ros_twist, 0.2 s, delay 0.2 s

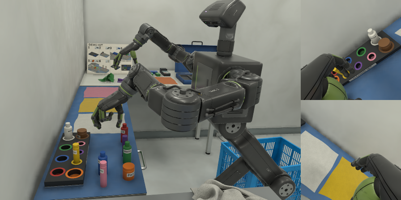R 383 -379 1059, 0 0 -100, 100 0 0, 96, tips 15 -12 123, 21 106 124, 4 106 125, -13 107 122, -28 104 102. L 485 85 936, 2 0 -100, -100 0 -2, 54, tips 14 -12 125, 24 -81 126, 6 -81 125, -10 -41 66, -21 -39 60. Base. Camera 491 934 1321, -17 -93 -32, -98 17 5

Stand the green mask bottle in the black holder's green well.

right_twist: {linear: {x: 0.000, y: 0.000, z: 0.000}, angular: {x: 0.00, y: 0.00, z: 0.00}}
right_gripper: {position: 0.096}
right_thumb: {thumb_x: 0.000, thumb_y: 0.000, thumb_z: 0.000}
right_index: {index_x: 0.000, index_y: 0.000, index_z: 0.000}
right_middle: {middle_x: 0.000, middle_y: 0.000, middle_z: 0.000}
right_ring: {ring_x: 0.000, ring_y: 0.000, ring_z: 0.000}
right_little: {little_x: 0.000, little_y: 0.000, little_z: 0.000}
left_twist: {linear: {x: -0.117, y: 0.078, z: -0.060}, angular: {x: 0.00, y: 0.00, z: 0.00}}
left_gripper: {position: 0.054}
left_thumb: {thumb_x: 0.000, thumb_y: 0.000, thumb_z: 0.000}
left_index: {index_x: 0.000, index_y: 0.000, index_z: 0.000}
left_middle: {middle_x: 0.000, middle_y: 0.000, middle_z: 0.000}
left_ring: {ring_x: 0.000, ring_y: 0.000, ring_z: 0.000}
left_little: {little_x: 0.000, little_y: 0.000, little_z: 0.000}
cmd_vel: {linear: {x: 0.000, y: 0.000}, angular: {z: 0.00}}
